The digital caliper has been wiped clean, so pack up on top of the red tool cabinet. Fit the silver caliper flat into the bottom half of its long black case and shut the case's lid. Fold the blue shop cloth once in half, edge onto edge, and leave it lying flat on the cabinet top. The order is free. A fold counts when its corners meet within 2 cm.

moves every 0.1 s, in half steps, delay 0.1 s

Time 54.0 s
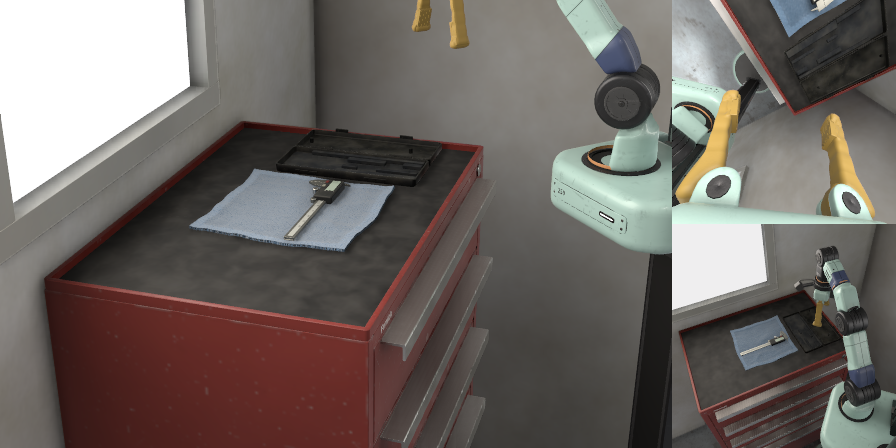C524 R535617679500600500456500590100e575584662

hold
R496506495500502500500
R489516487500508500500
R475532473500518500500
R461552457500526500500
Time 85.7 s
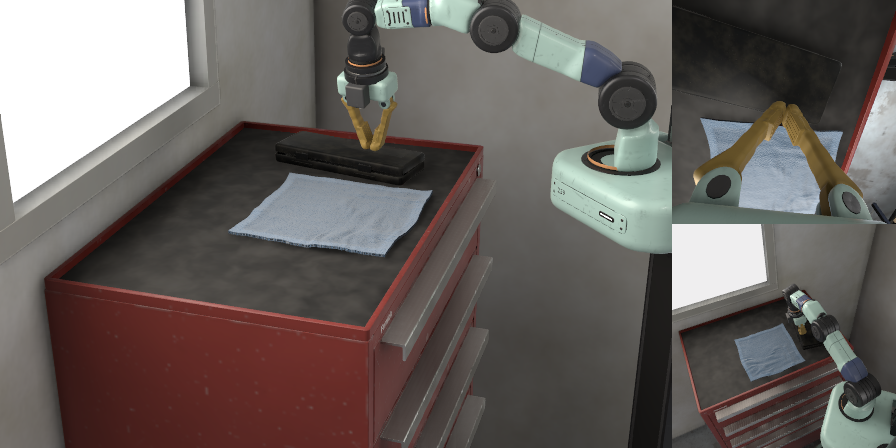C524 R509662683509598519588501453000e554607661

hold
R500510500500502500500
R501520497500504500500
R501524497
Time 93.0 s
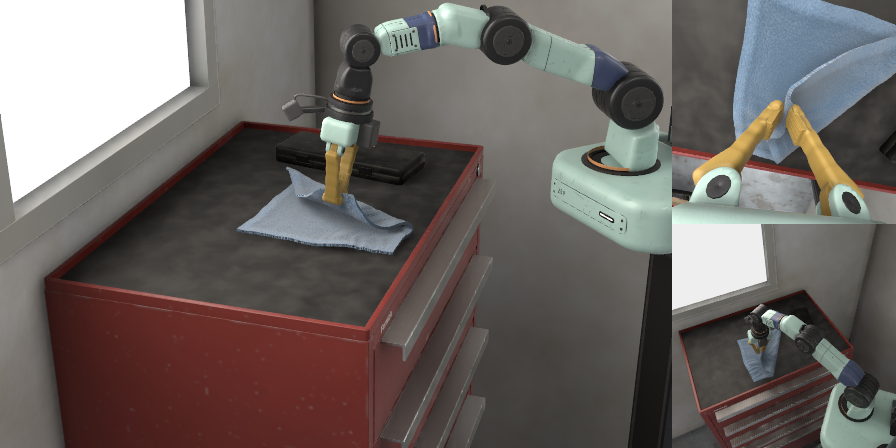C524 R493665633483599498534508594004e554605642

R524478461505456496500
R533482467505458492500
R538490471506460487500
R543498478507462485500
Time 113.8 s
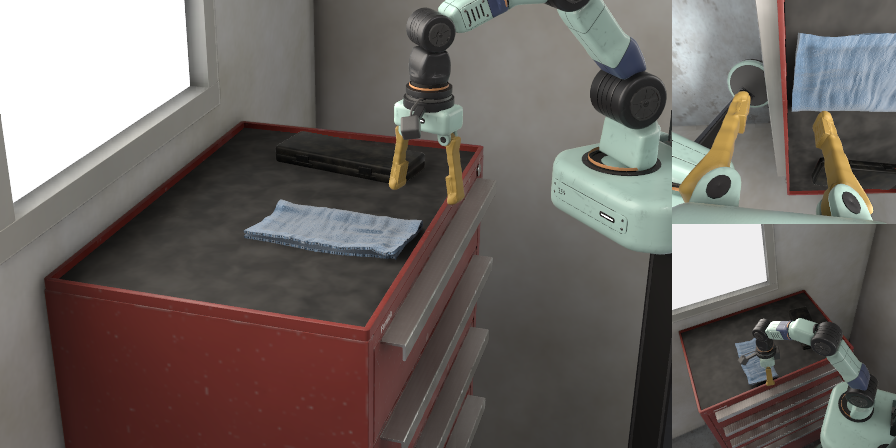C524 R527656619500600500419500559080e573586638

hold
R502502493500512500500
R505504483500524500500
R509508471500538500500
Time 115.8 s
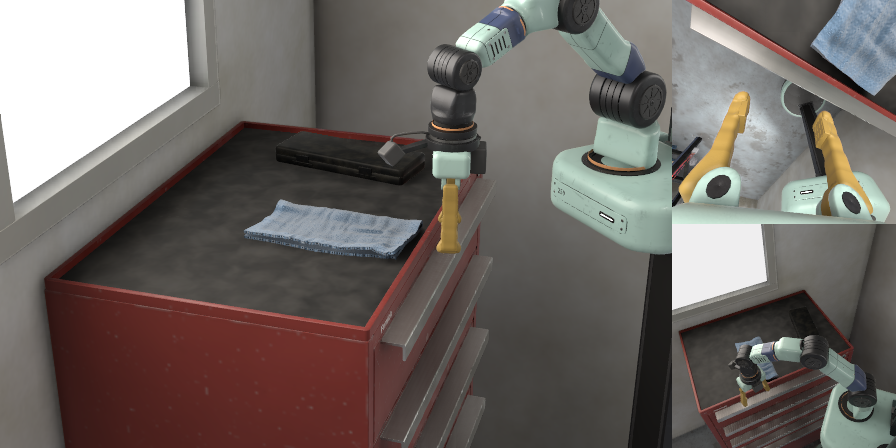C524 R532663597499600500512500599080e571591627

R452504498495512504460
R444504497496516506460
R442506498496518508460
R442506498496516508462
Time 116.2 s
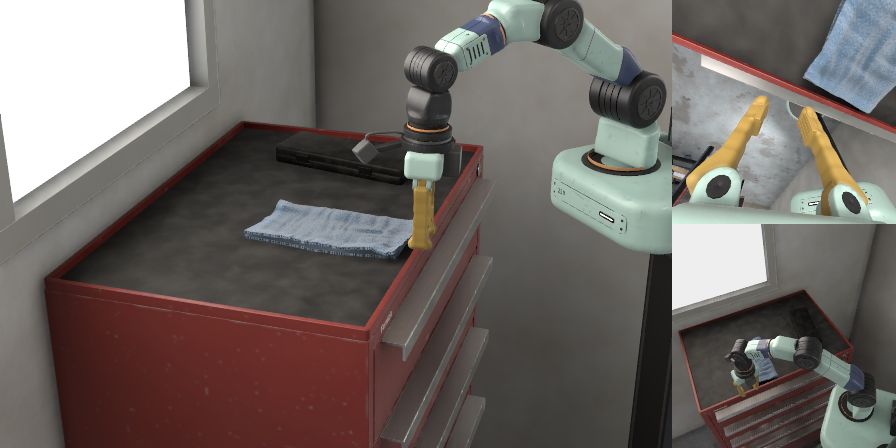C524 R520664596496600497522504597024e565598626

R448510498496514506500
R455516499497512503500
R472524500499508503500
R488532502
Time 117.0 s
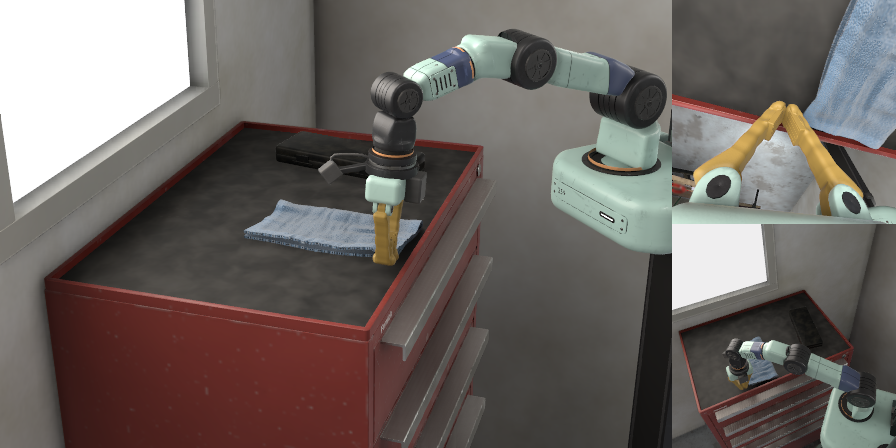C524 R511673597495600497531504595000e558609624

R508504516502500495500
R508502516502500495500
R507502514502500495500
R506500511503500497500
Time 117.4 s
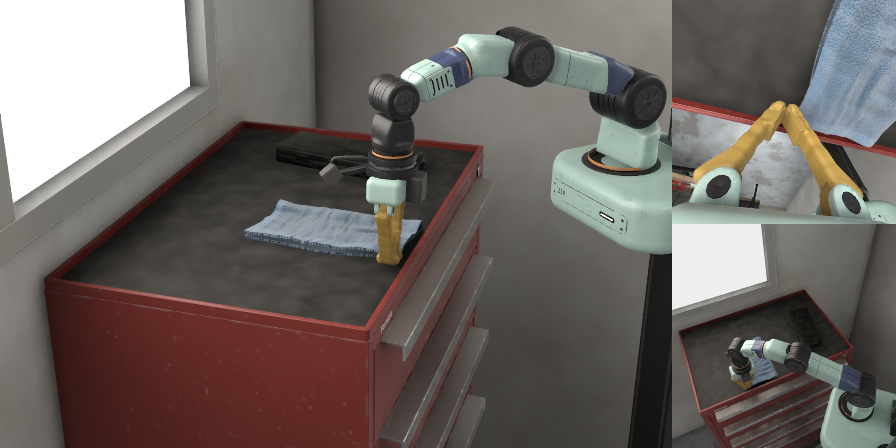C524 R513674601499600499531501595000e558608626

R502500506
R501500502
hold
hold
R497494491499500503500
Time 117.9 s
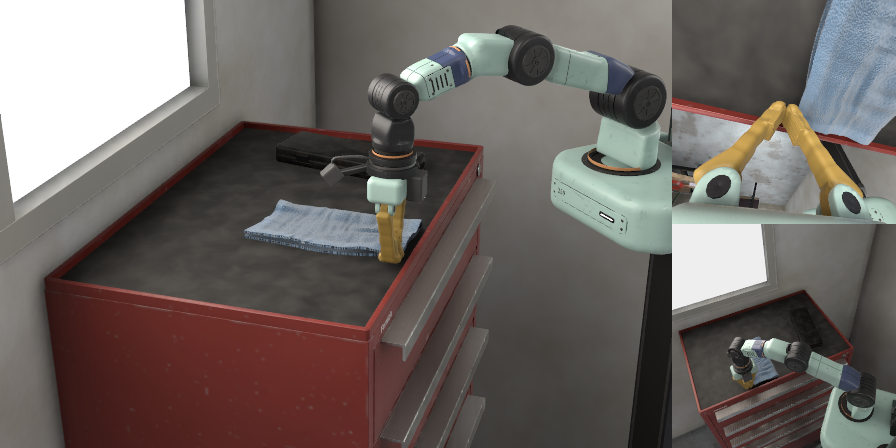C524 R513674602500600500531500595000e558608626

R496484482497498503500
R500470483497496503500
R509458488499494503540
R530462493501488502540
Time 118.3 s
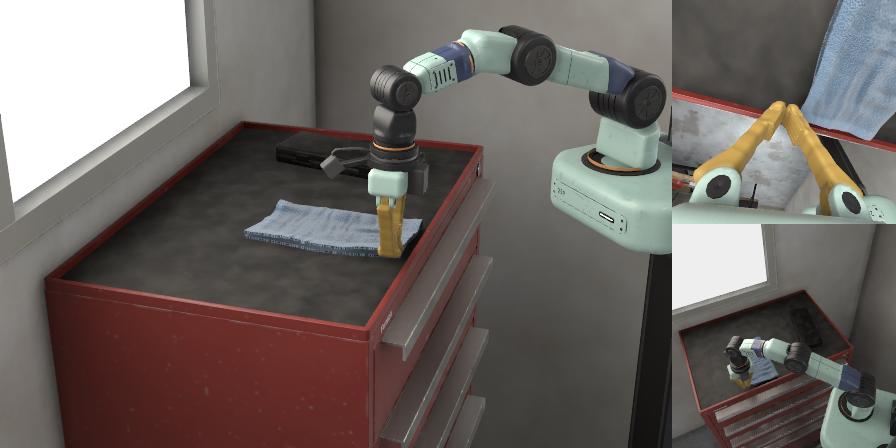C524 R513669599498600498529502596000e559608625

R554474495502484499540
R569484496501482497540
R571488497500482496540
R561492497502484495540
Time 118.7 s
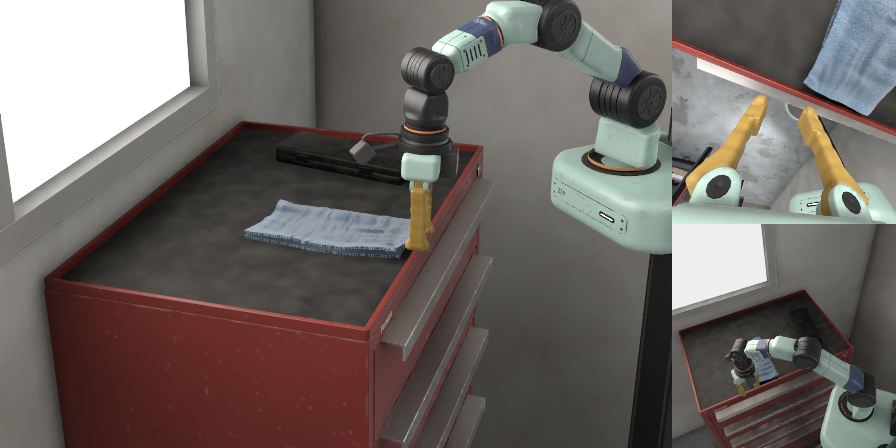C524 R525664597498600499517501598045e566596626

R544496499502488495500
R523498500
hold
R502500499
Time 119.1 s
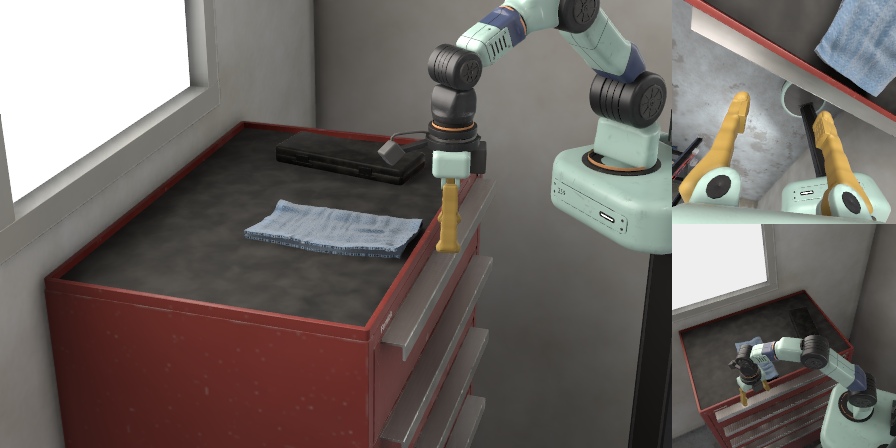C524 R533663597500600500511500599081e572591627

hold
R498500501500496500460
R491500503500486500460
R483502506500474500460
R472502510501458502500
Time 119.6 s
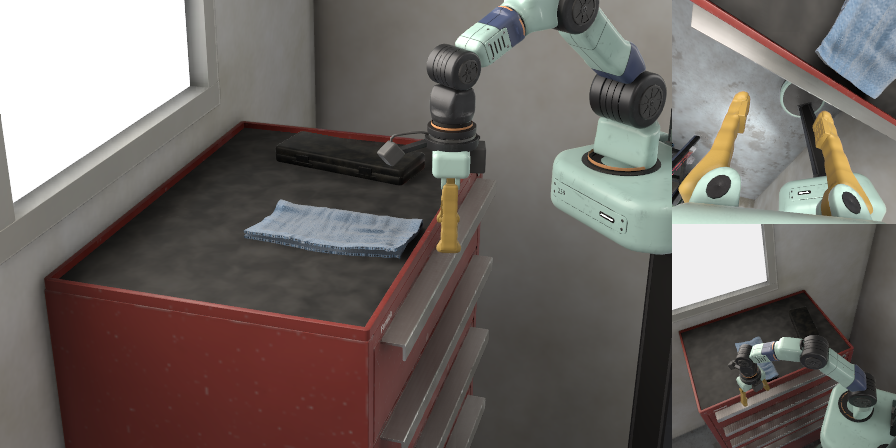C524 R532663597500600500503500600081e571592627

R463502516503444501500
R459502517503438501460
R459502515501438502476
R459502515501438502500
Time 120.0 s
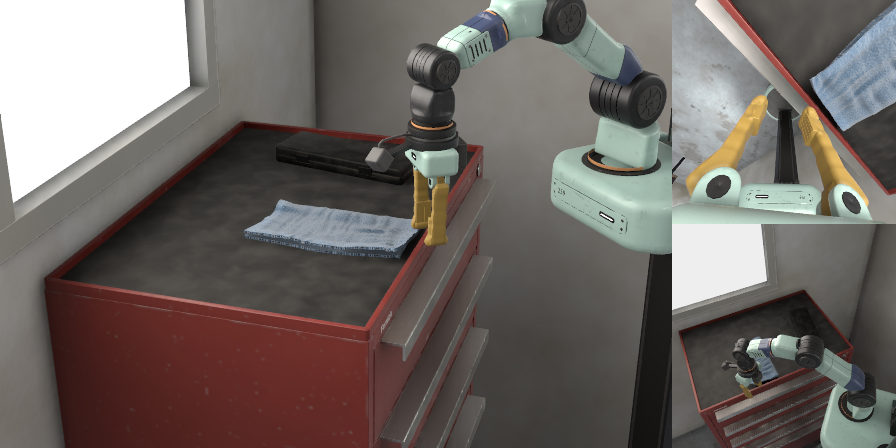C524 R525663600500600501469499595041e567595627

R459502515501436504500
R459502515501436504500
R461502514503436501500
R463502516503440501500
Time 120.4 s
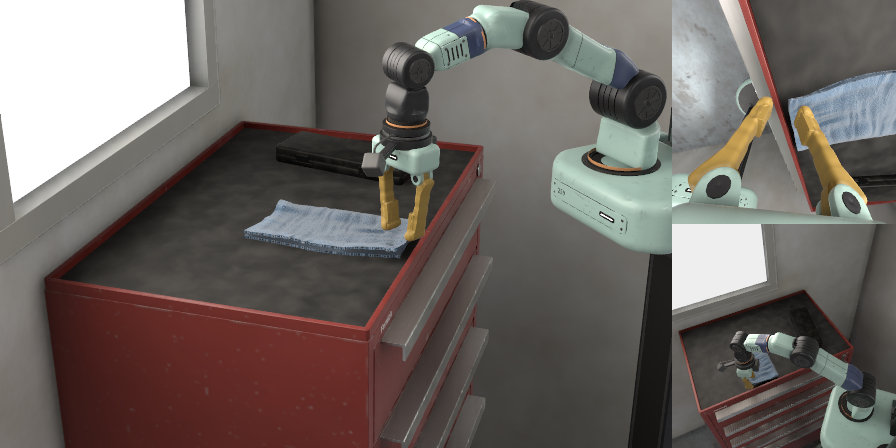C524 R516664603498600501429498570030e562601627

R467506514501446502500
R477518508501462502500
R488528502501480502500
R497530499
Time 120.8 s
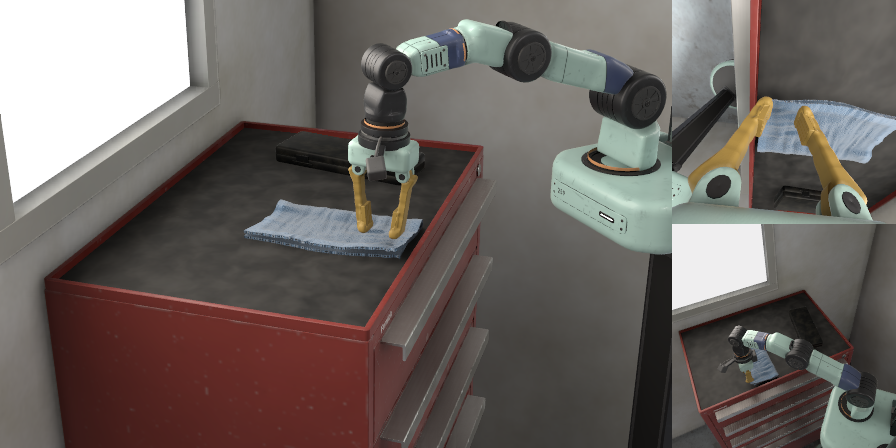C524 R509666606497600501407497537030e557609628

R502530499
R504524499
R506520498
R504516499
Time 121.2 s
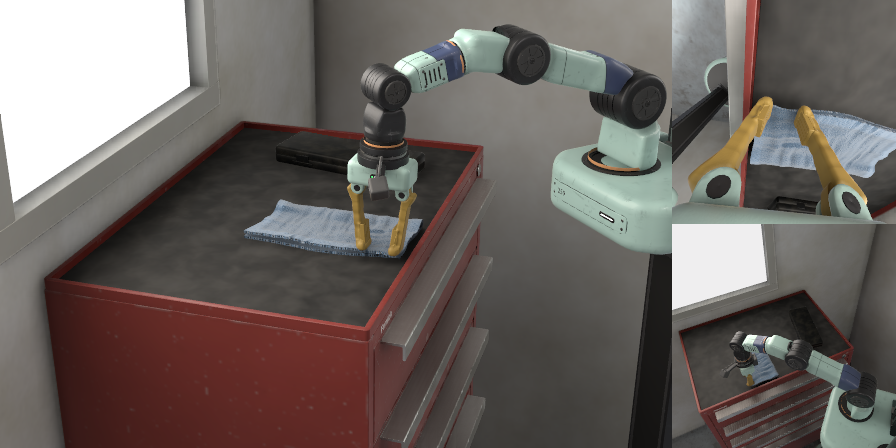C524 R510672606497600501407497536030e557608628

R500512500500500500496
hold
hold
R499508498
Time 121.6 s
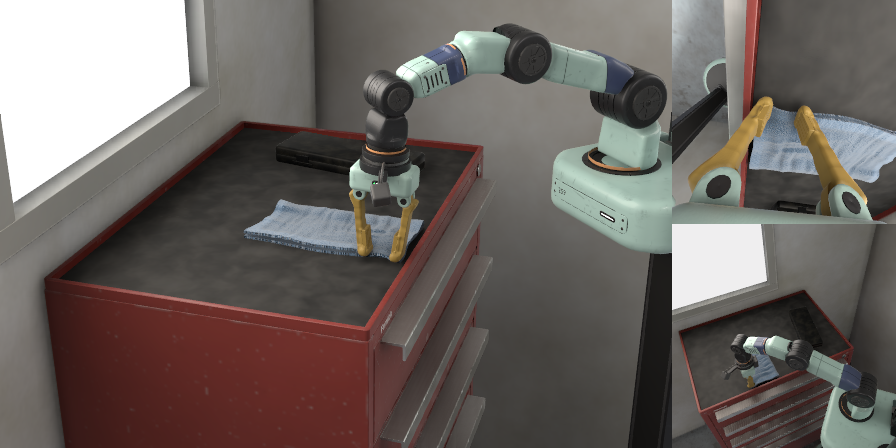C524 R510674606496600501407496536030e557608627

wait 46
R497506499500500500495
hold
hold
hold
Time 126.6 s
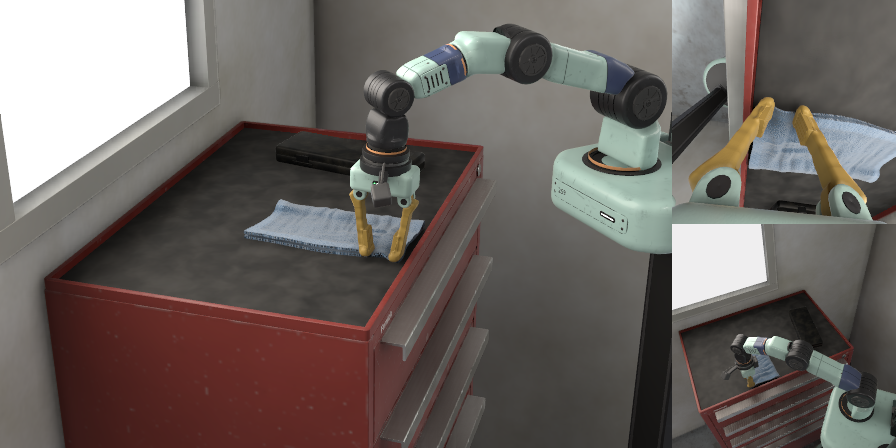C524 R510674606496600501407496535025e557608627

hold
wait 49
R499492498
R499478498
R500464500500502500500
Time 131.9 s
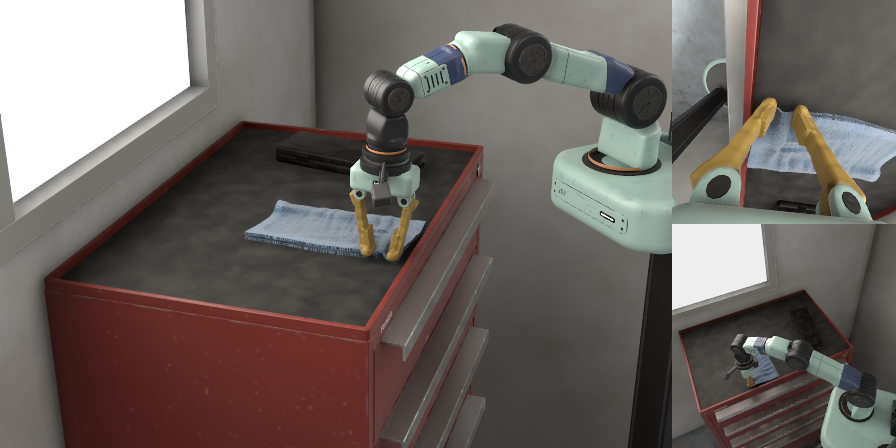C524 R510673606497600501407496535021e557608627

R504458500500506500540
R515466494499524498540
R526478490497544499540
R534488488497556499540
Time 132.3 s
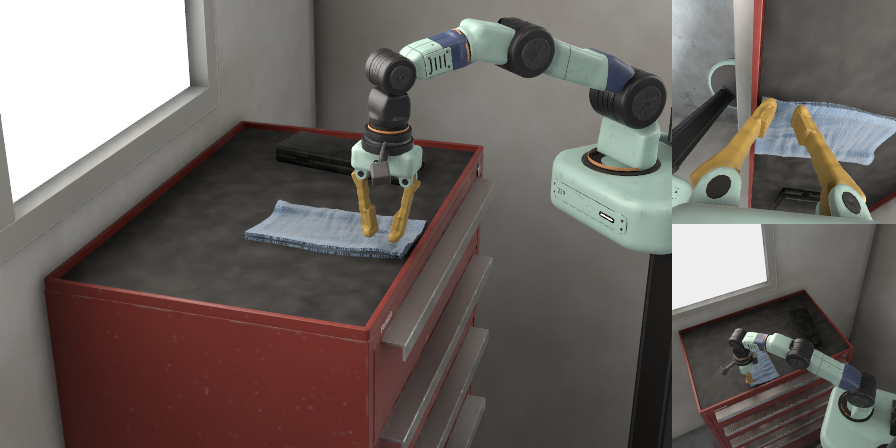C524 R511665605497600501410497543021e558606627

R538494486499562498540
R539498486499564498524
R539498486499566498500
R539496486497566499500
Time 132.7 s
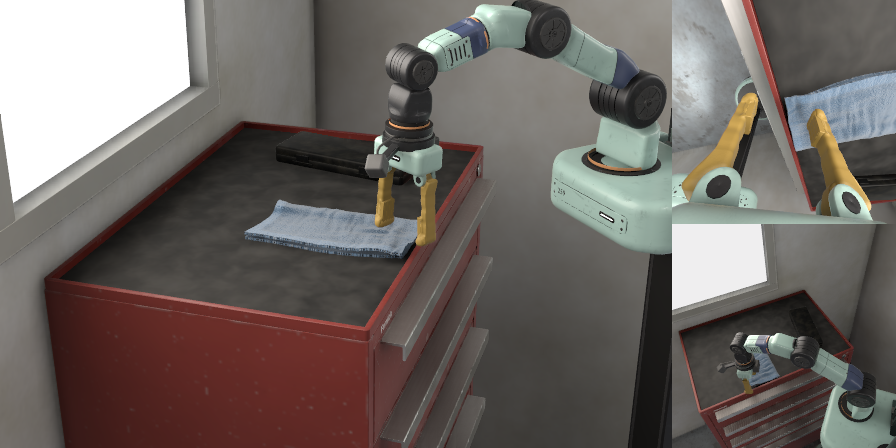C524 R519664602498600501437498578073e564598627

R539496486497566499500
R540498487497566499500
R539498486497562497500
R532498488499552496500
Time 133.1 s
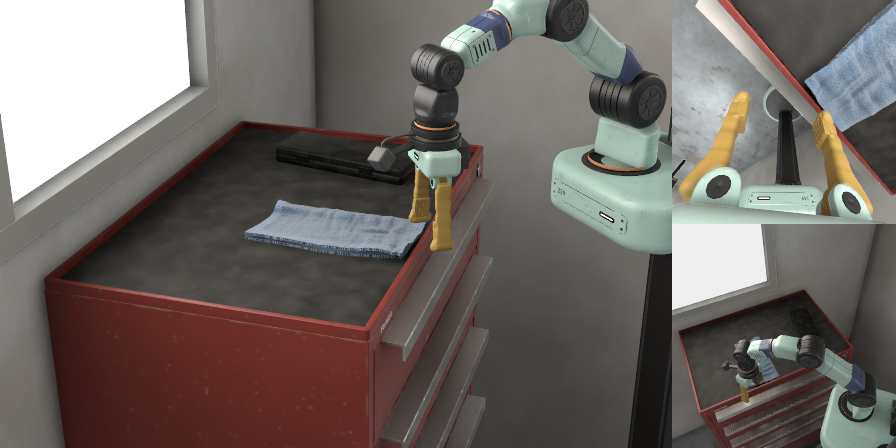C524 R529663599499600500487499599080e570592627

R521498492499538498500
R511500496499520498500
hold
R501500502500500500500
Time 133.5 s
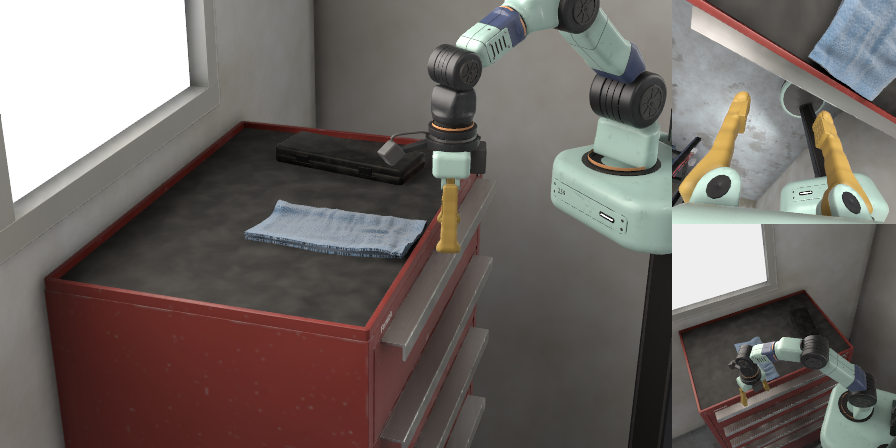C524 R533663597500600500511500599080e572591627

hold
hold
R490500502498486501460
R481500505497472503460
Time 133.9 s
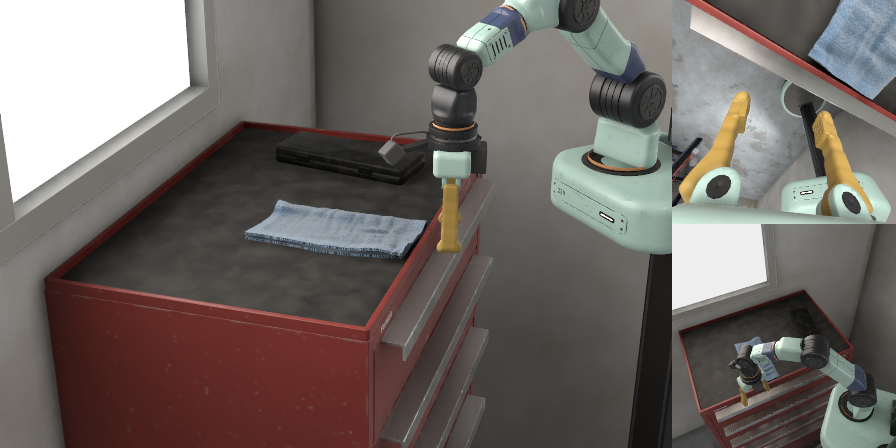C524 R533663597500600500510500599080e572590627

R471502508496460506460
R464502511496450508460
R462502512495446510472
R462502512495444510500
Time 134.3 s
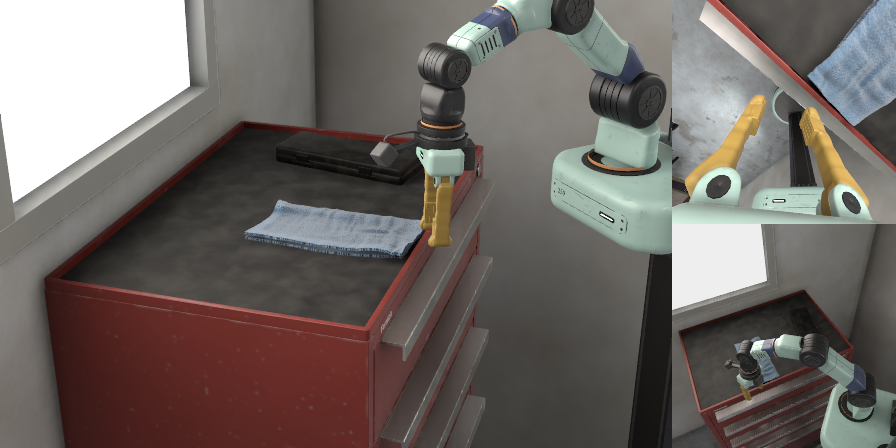C524 R526663599496600496477503597040e569592629

R462502512495444508500
R464502511495444508500
R464502511495446510500
R464502511495446510500
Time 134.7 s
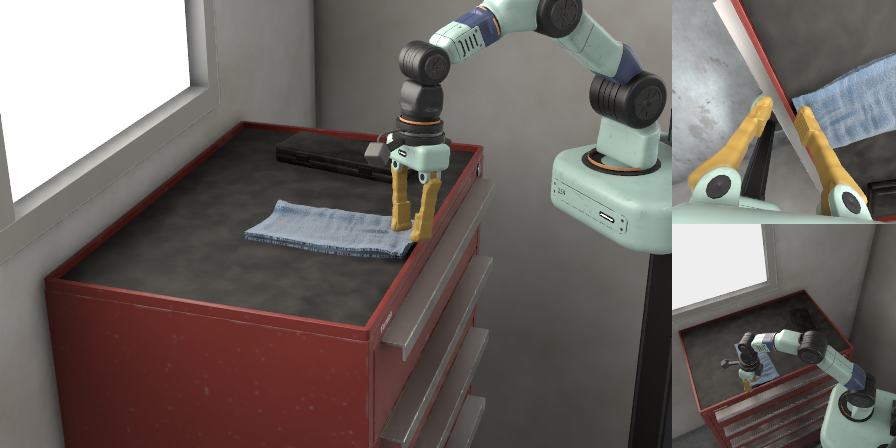C524 R518664602493599489440504580030e566594631

R462502512495444508500
R464502511496446508500
R467508510496452508500
R473516508496460508500
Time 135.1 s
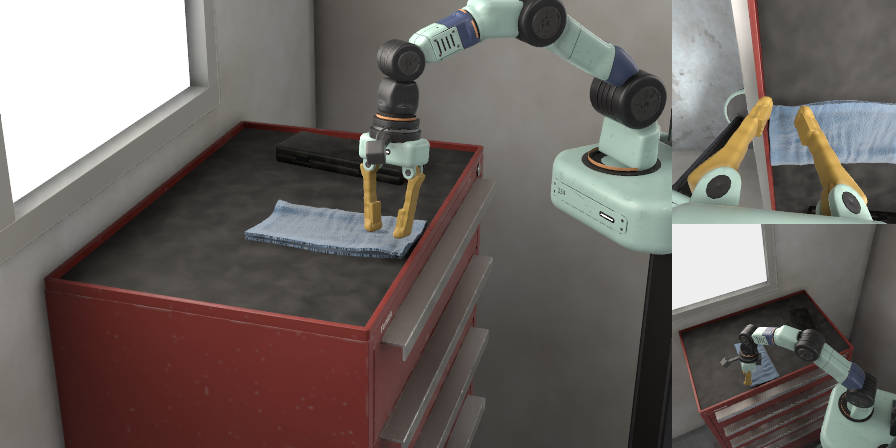C524 R511664604493598484415502553030e562597633

R484526504498476505500
R494532502499490503500
R498532501
R500528500
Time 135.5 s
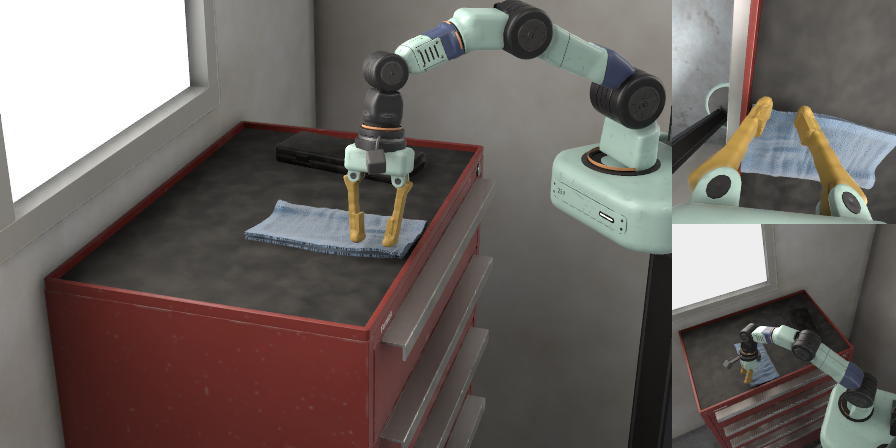C524 R507670605493598480406500535030e558602634

R500520500
R500514500500500500492
R498508501
R496508501500500500490
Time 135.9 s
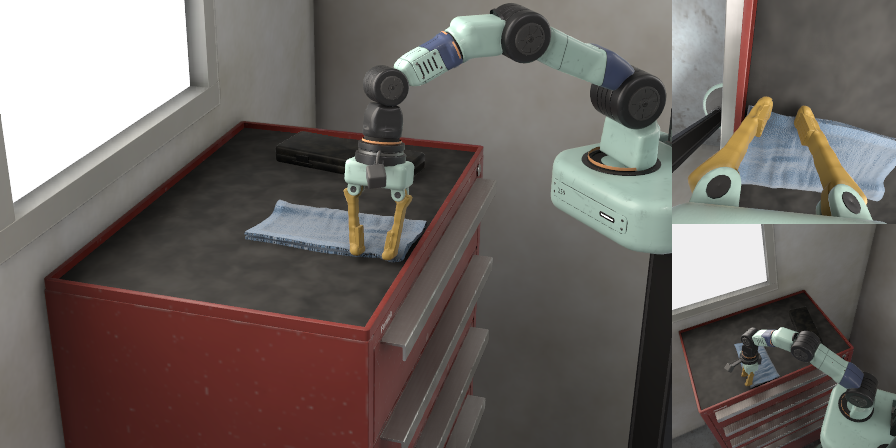C524 R507673605492598480406500535030e558603633

R492508503
R491508503
R491508503501502497490
R489508504501502497490
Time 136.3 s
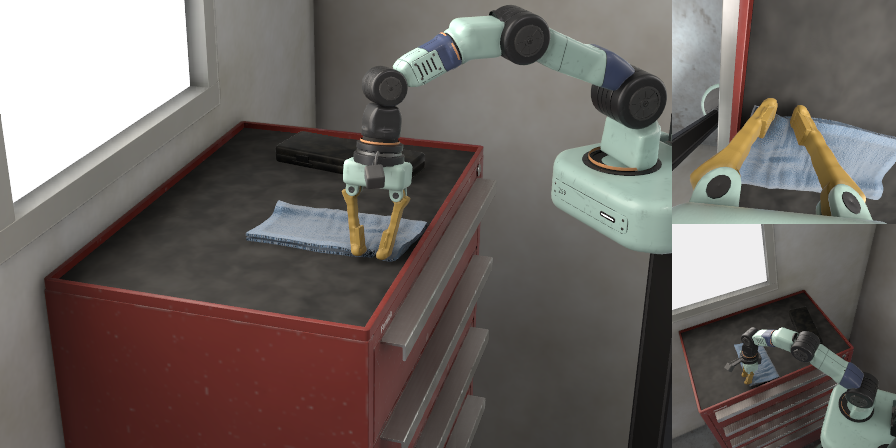C524 R506674605492598480406499535015e557604634

R490508502499500498495
R492506503500500500495
hold
hold
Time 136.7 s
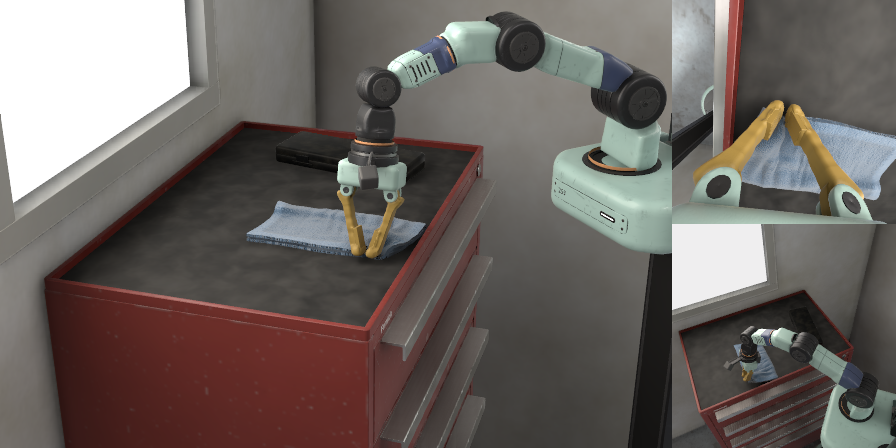C524 R505674606492598481407500536004e556605634

R497504499
R497502499499500498490
hold
hold
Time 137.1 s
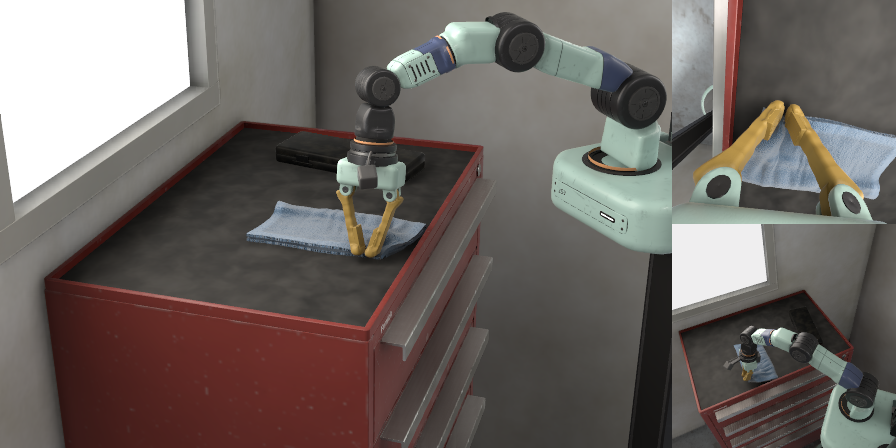C524 R504674606493598480407500536003e556606634

hold
R500492500
R499480503
R499468503
R501462504
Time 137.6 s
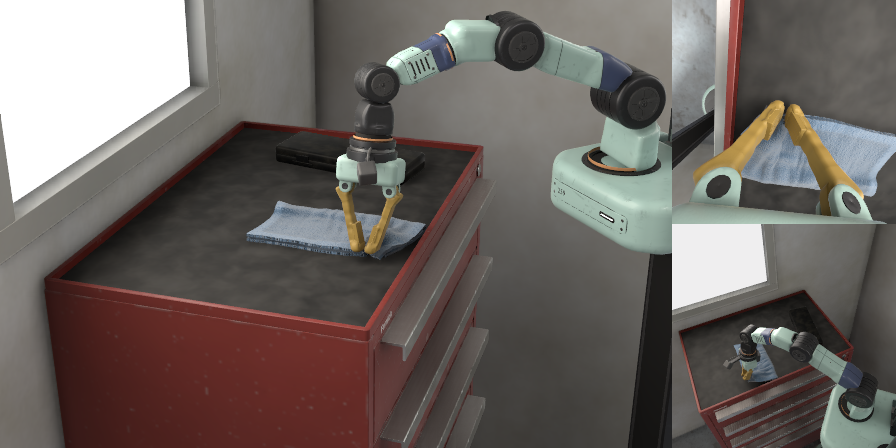C524 R504671606493598480407500536003e556605634

R505462507
R506468511
R506474515
R506482517
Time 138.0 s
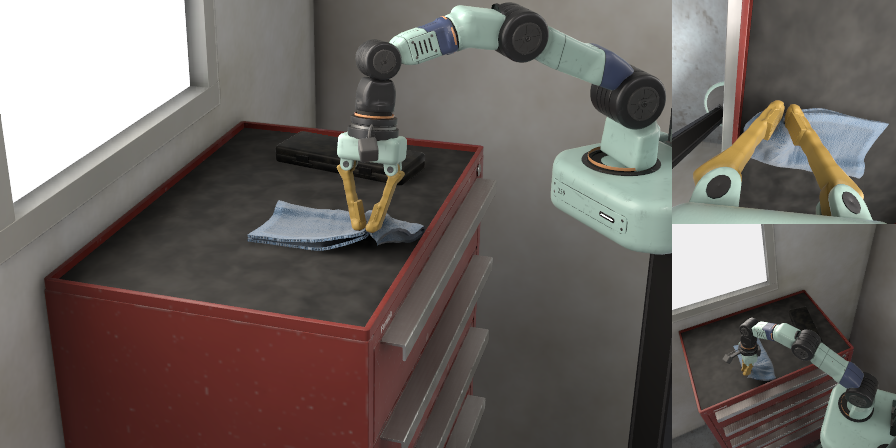C524 R505663608493598480407500536003e558601636

R504492511
hold
hold
hold
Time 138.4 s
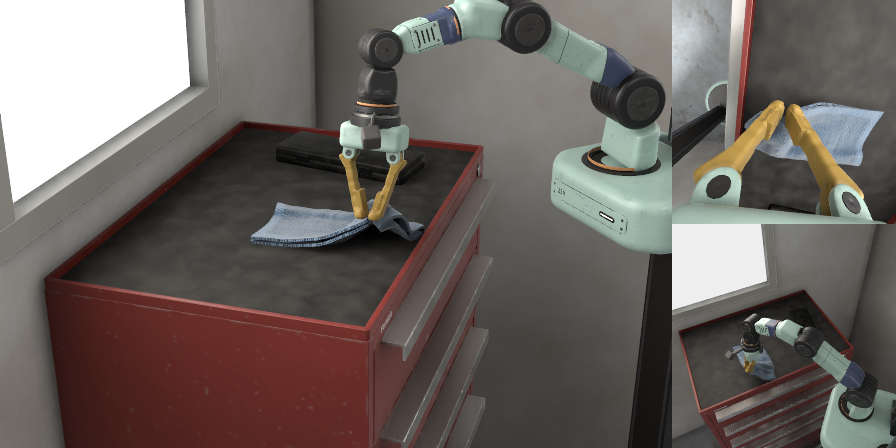C524 R506662610493598480407500536003e558600636

R501508502
R504518505
R505526507
R502528506
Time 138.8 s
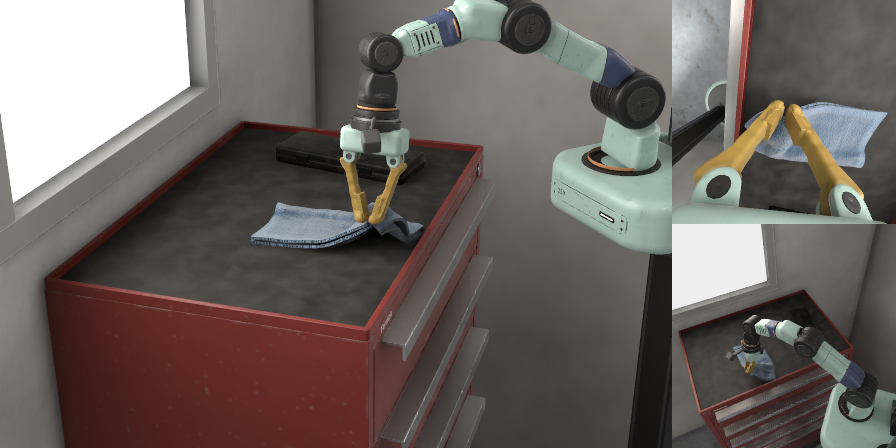C524 R506664610493598480407500536003e559600636

R501528504
R502526499
R502524499
R500520500501500502527
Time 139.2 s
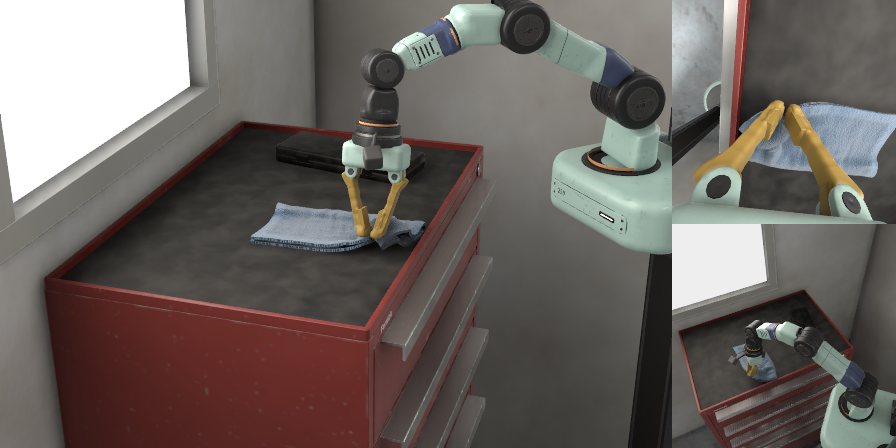C524 R507670611493598480407500536003e558600636

R500512500
R500504500500500500500
hold
hold
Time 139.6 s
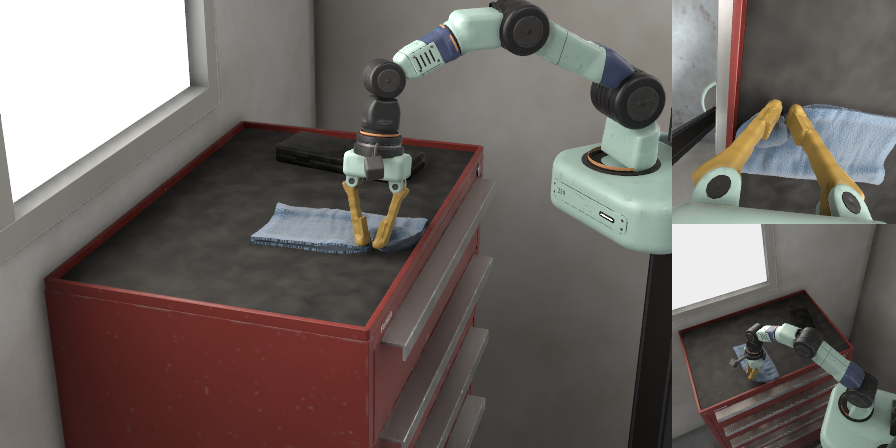C524 R507672611492598481407500536027e558601636

R500500500
R500500500500500500504
hold
hold
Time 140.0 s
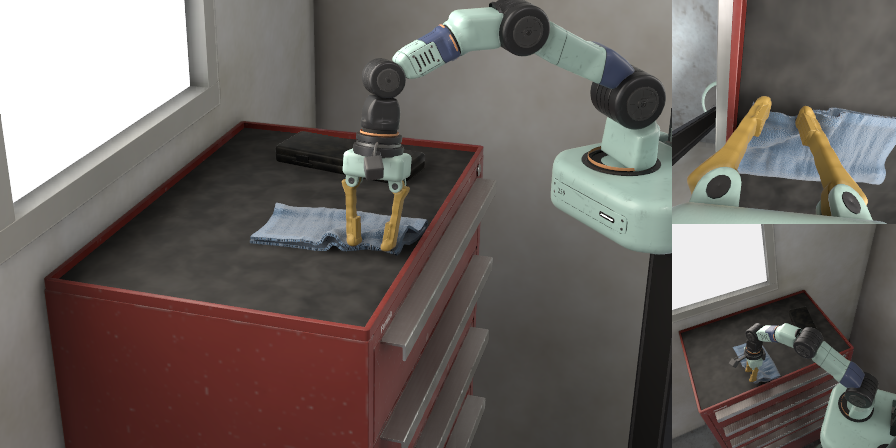C524 R507672611492598481407500536034e558601636

hold
R500486500500500500506
R500472500
R502464499500502500500
